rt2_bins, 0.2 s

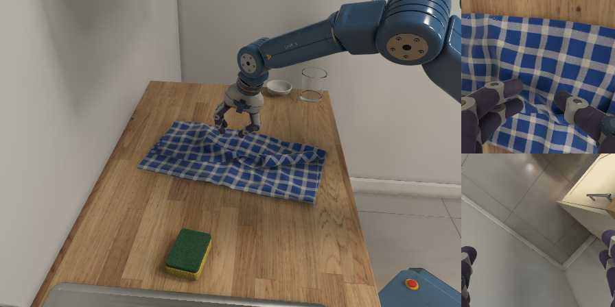R 690 -255 227, -4 7 -100, 5 100 7, 126, tips 0 -75 146, 12 74 147, -12 74 147. L 632 473 79, 33 0 -95, -77 -59 -26, 32, tips 0 25 145, 12 -24 147, -12 -23 147. Camera -14 1048 646, 60 -53 -60, -65 -76 2

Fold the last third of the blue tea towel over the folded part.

0 128 128 128 128 128 128 0 128 128 128 128 128 128 128 128 128 118 114 129 134 138 104 190 128 128 128 128 128 128 128 128 128
